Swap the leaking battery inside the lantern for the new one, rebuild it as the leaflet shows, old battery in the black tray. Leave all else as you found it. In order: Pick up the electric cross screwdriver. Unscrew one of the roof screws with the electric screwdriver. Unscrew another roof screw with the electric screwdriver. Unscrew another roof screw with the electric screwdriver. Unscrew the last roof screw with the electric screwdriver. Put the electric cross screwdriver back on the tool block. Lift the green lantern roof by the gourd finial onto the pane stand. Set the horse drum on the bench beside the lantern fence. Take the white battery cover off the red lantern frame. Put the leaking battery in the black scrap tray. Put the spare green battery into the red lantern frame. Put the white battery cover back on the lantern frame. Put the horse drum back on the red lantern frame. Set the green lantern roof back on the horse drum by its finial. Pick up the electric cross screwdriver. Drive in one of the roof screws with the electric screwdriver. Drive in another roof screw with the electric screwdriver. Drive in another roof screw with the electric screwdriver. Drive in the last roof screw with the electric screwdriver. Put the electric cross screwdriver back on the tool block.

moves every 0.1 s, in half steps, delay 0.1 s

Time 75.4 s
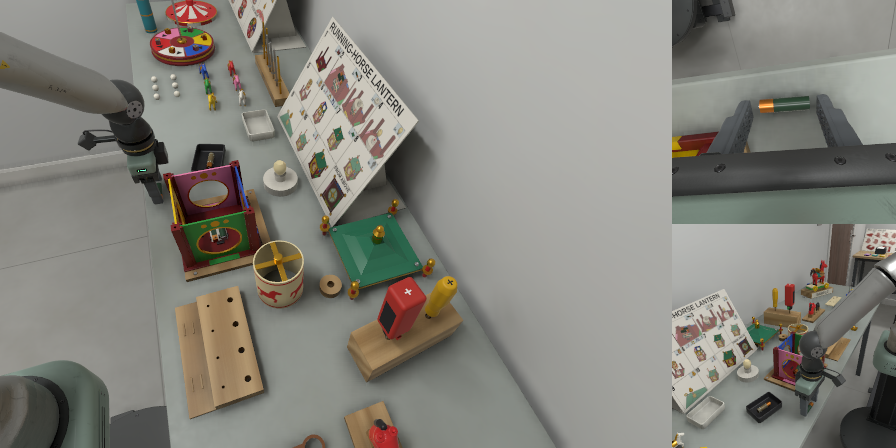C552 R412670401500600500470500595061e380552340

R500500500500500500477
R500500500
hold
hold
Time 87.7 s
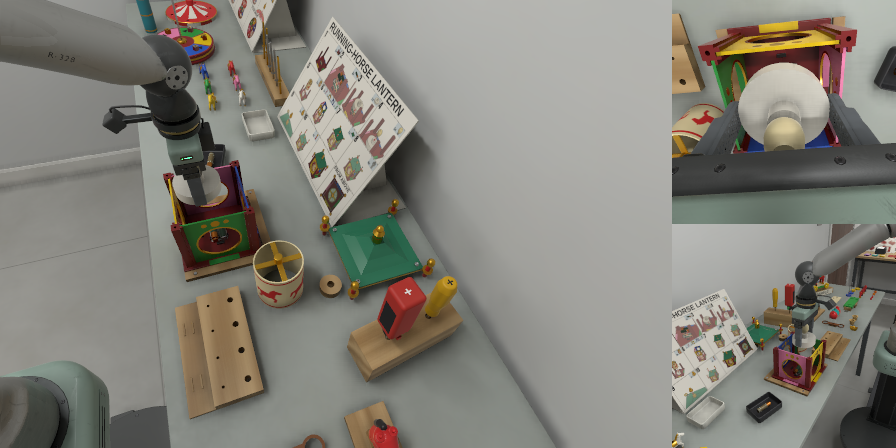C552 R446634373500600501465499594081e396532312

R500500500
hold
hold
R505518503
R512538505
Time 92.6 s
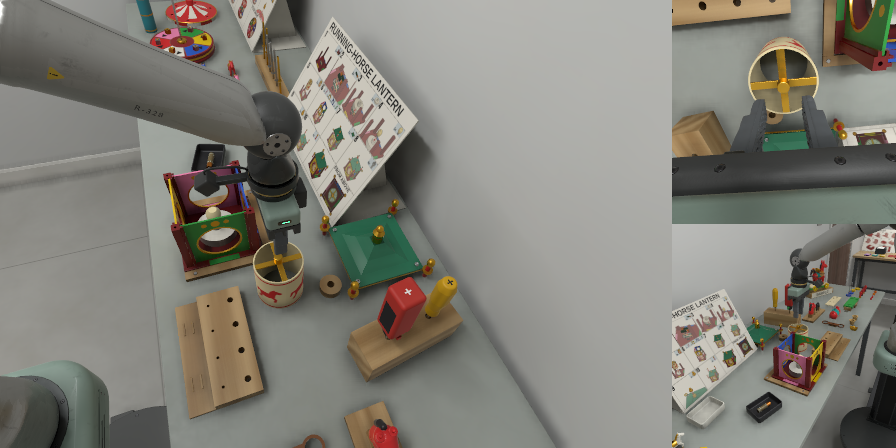C552 R486633344500600500465500594034e412533313

R499548498
R502556499
R502550499
R500536500
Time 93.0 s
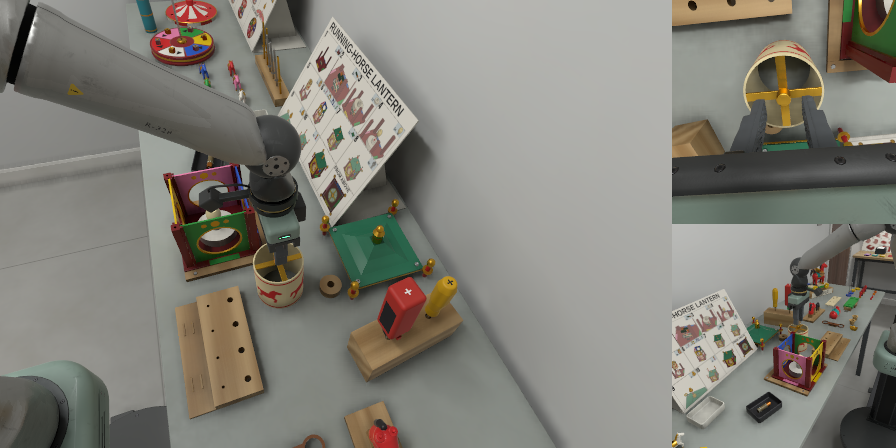C552 R486642343500600499465500594034e414536318

R500518500
hold
hold
R498498501500500500466
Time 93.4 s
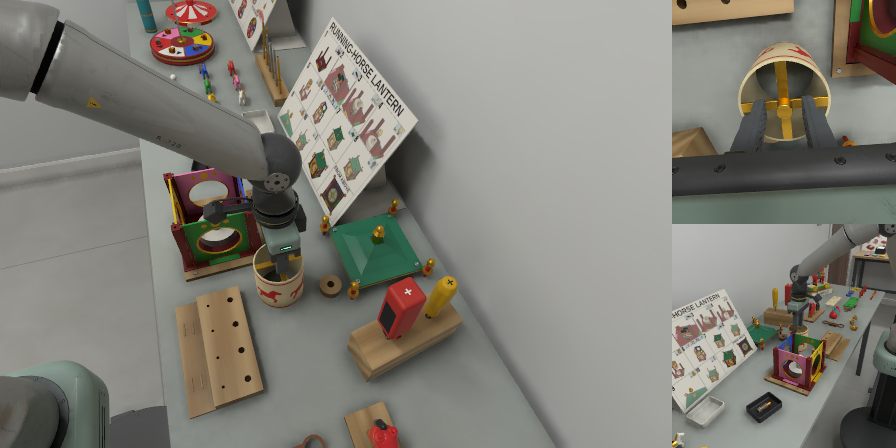C552 R486647343500600500465500594034e415538320

hold
R500500500
hold
hold
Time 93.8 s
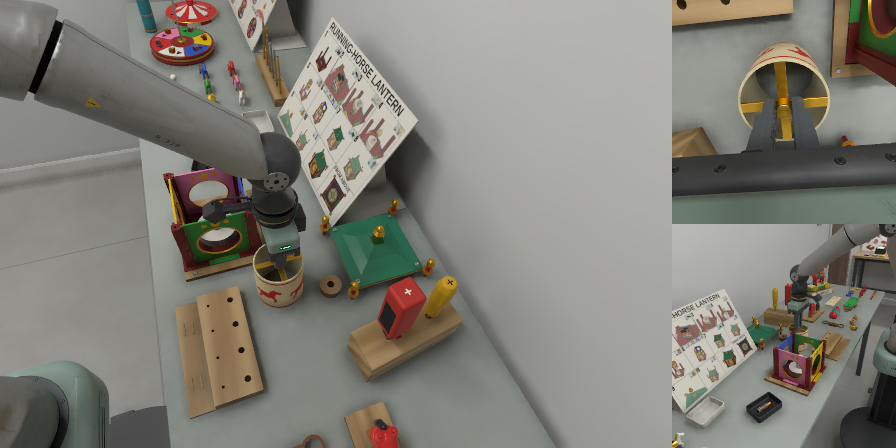C552 R486647343500600499465500594014e415538320

hold
R500478500
R500452500
R500422500
R497398503
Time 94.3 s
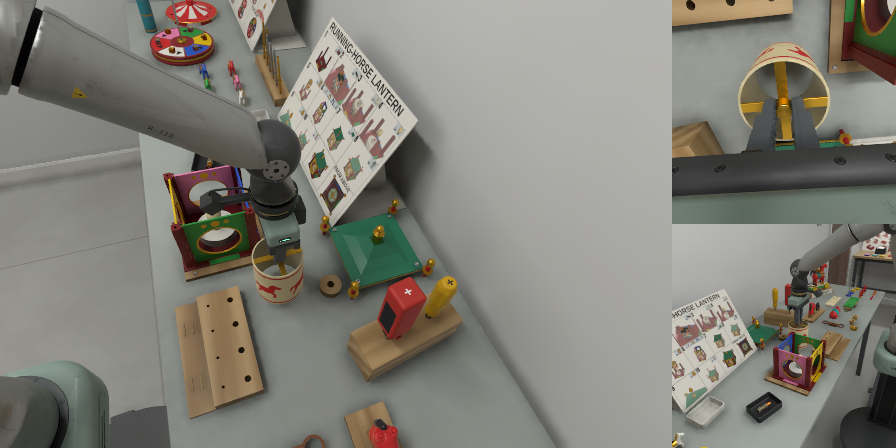C552 R486640343500600500465500594014e413536317

R486386512
R471386525
R451398541
R433412557
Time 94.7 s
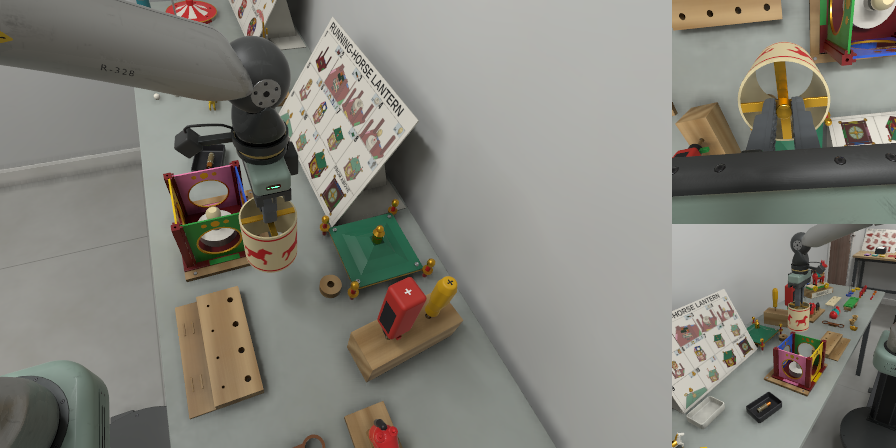C552 R481616347500600500465500594014e407530306

R420432570
R413448576501500502500
R410464579
R411486578
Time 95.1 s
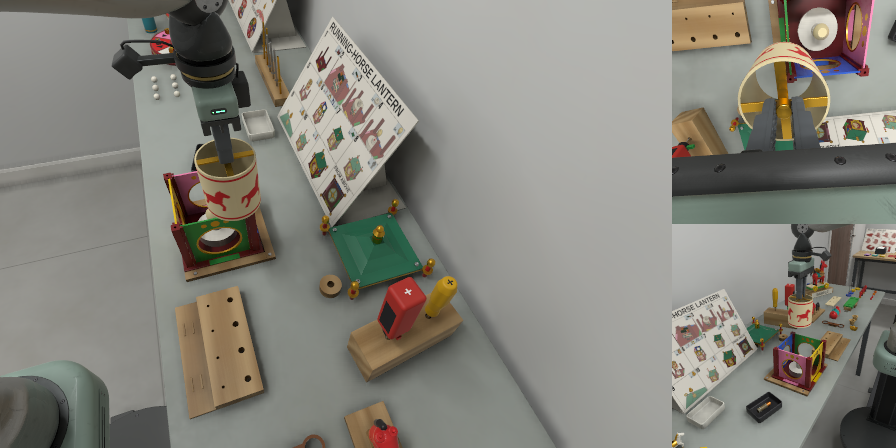C552 R464601363500600500465500594014e402528299

R431538561
R454588539
R477608519
R492604506e489516543
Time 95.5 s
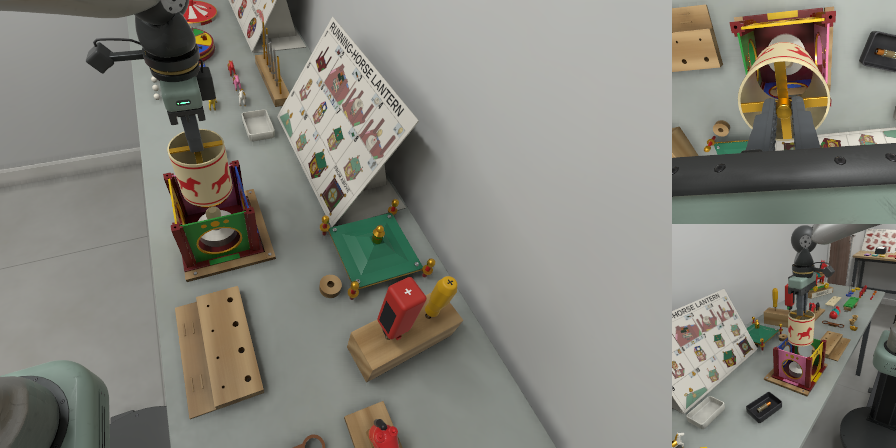C552 R450613374500600500465500594014e398529304

R502580499
R502552499
R502524499
R500508500
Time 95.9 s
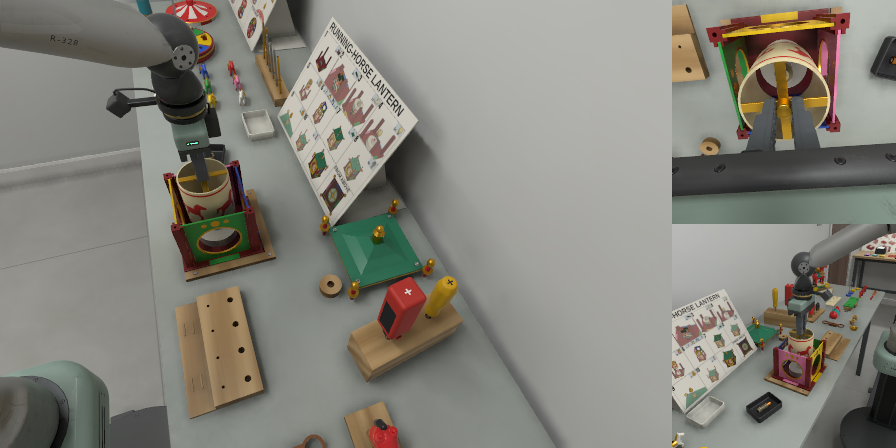C552 R450628374500600500465500594014e396532312

hold
hold
hold
R499516498
R499532498
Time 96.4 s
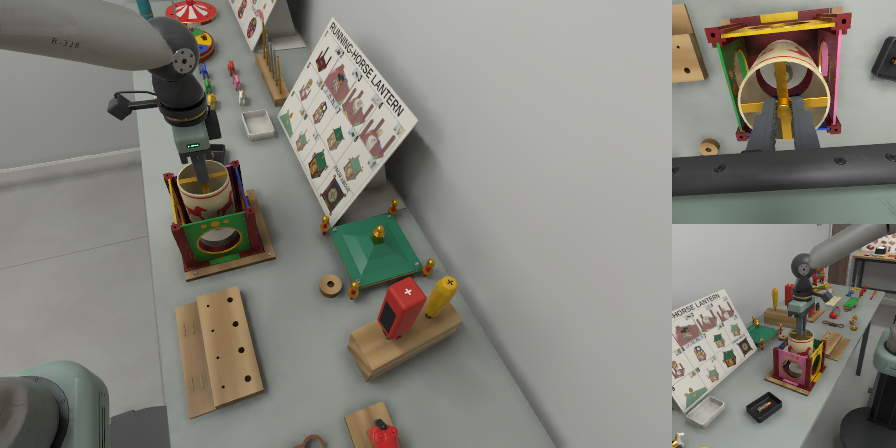C552 R450629374500600500465500594014e396532312

R500538500
R503536500
R500536500
R500536500
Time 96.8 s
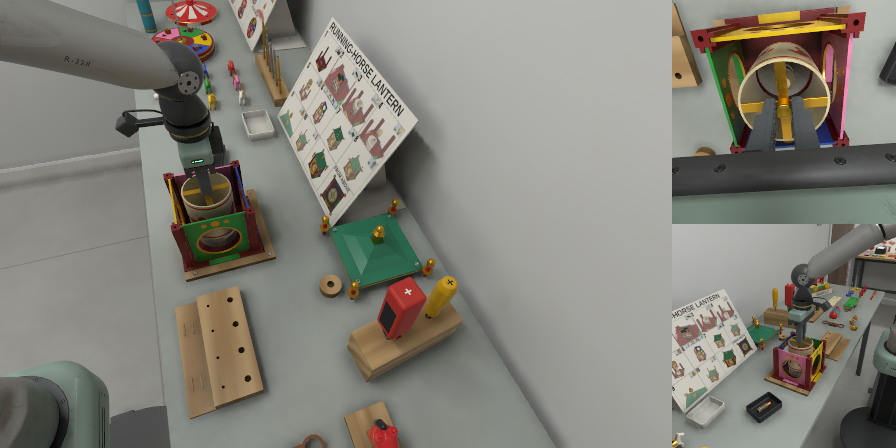C552 R450637374500600500465500594014e397534316

R500534500
R500530500
R500518500
hold
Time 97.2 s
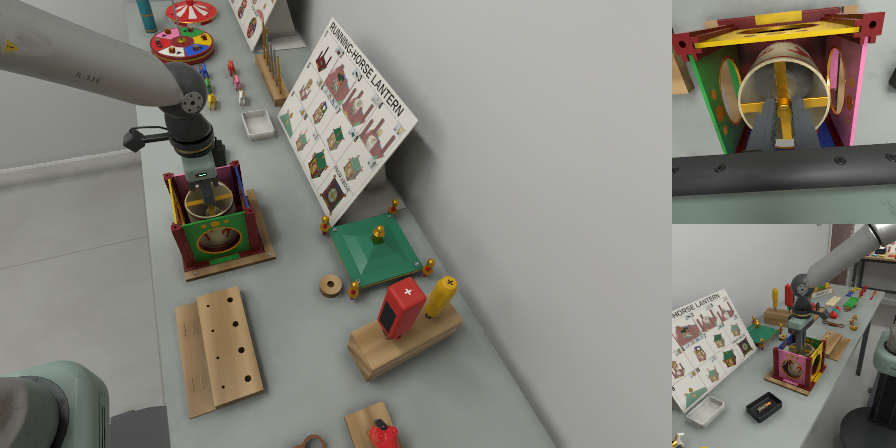C552 R450644374500600500465500594014e397536320

hold
R500500500500500500512
hold
hold
hold
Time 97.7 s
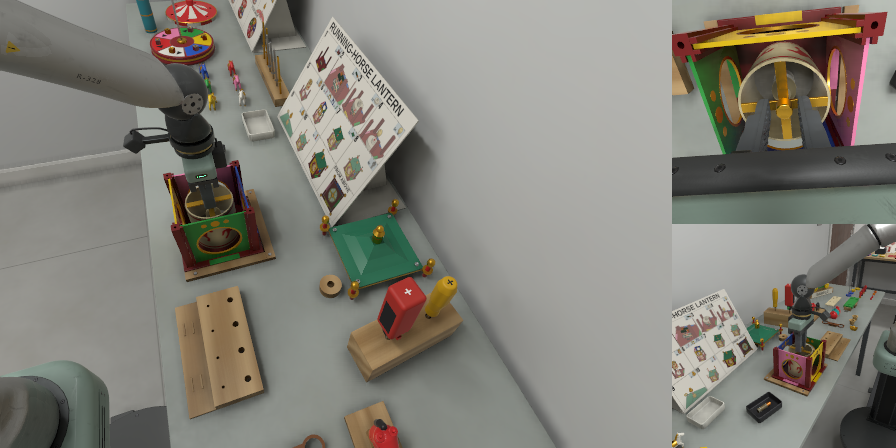C552 R450644374500600500465500594026e397536320

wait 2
R500480500
R502458499
R512432498
R526420497500500500504
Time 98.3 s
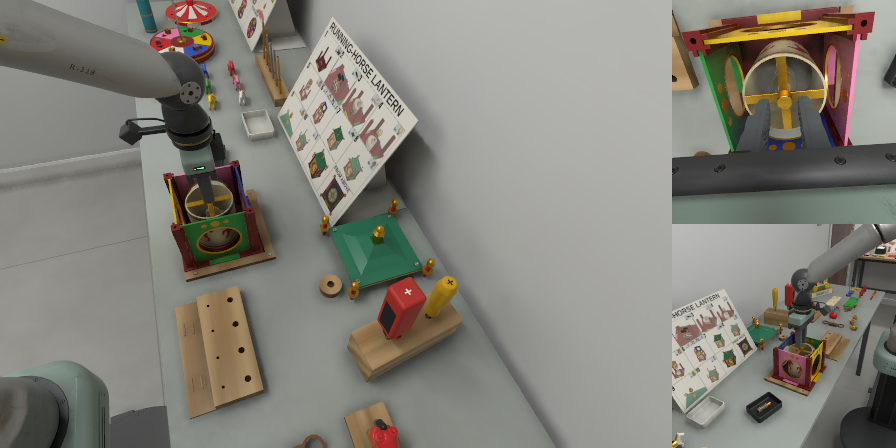C552 R450638374500600500465500594026e397535318

R559432492
R592456488500500500505
R612492487
R615518484500500500503
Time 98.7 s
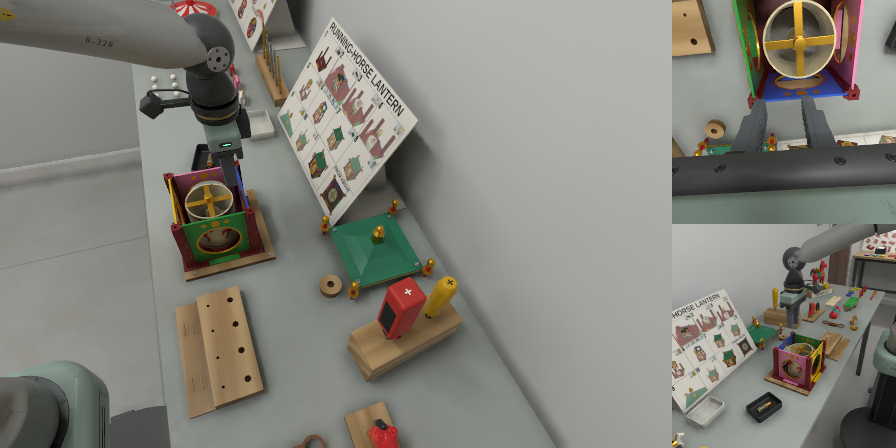C552 R466625372500600501465499594033e401533315

R613530485
R613532485500500500503
R615532484
R616532486499500498503
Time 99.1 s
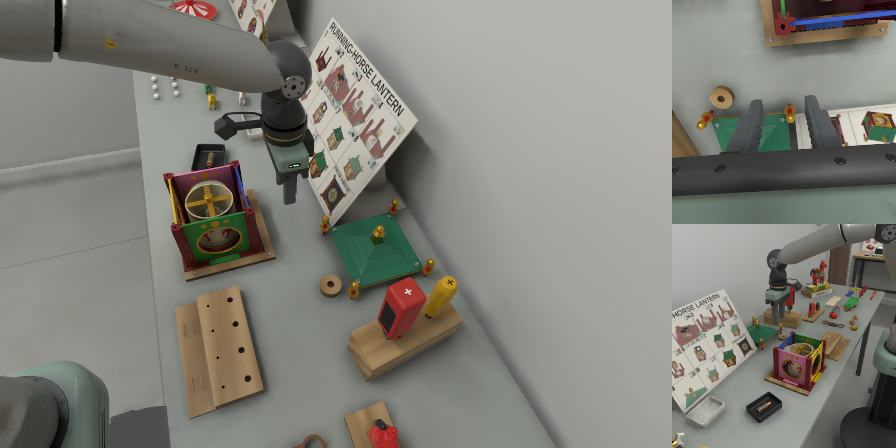C552 R491632369499600500465500594039e414542326

R613532485
R611532485502500499503
R603530486
R592526488
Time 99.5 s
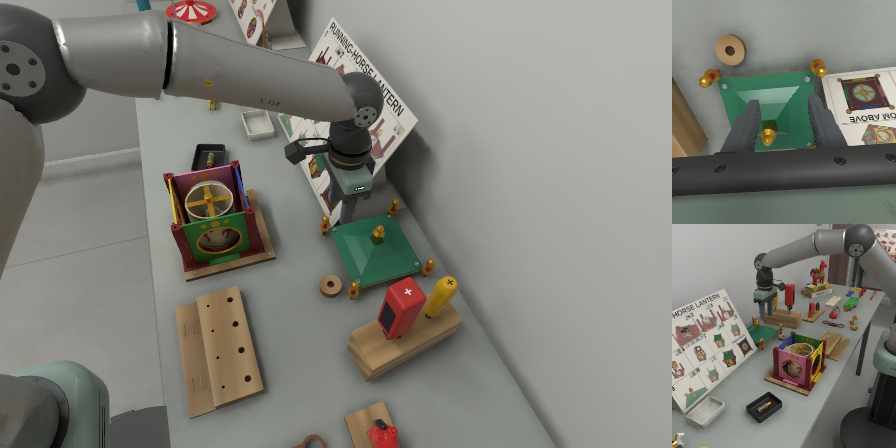C552 R516639366499600500465500594045e433554333

R567518493
R545512494
R521506498
hold
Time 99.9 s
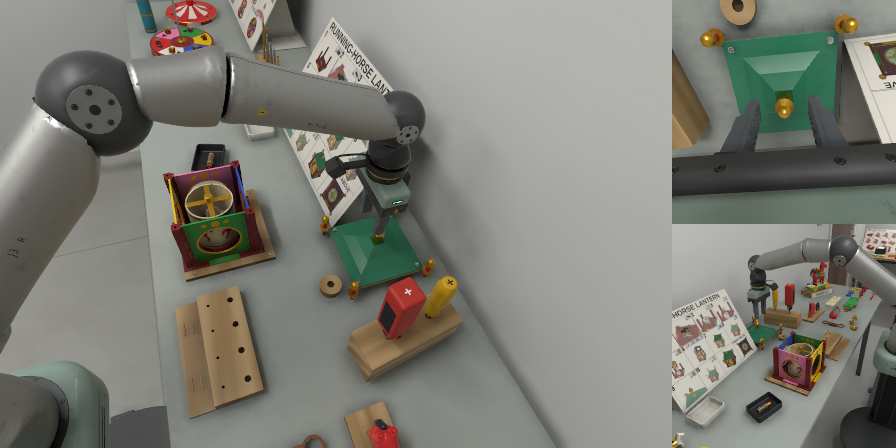C552 R529642364500600500465500594045e446563334

hold
hold
hold
R515512506
R527528511e524536513
